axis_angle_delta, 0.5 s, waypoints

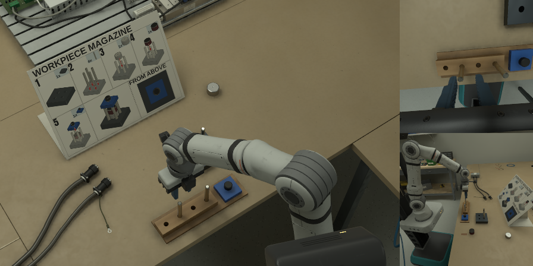R 440 179 146, 0 0 -100, 14 -99 0, 30. Camera -321 535 1702, 49 -26 -84, -44 -90 2

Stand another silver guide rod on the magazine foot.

position: -1.3 1.1 -1.4; rotation: 0.53 0.84 0.11 0.5
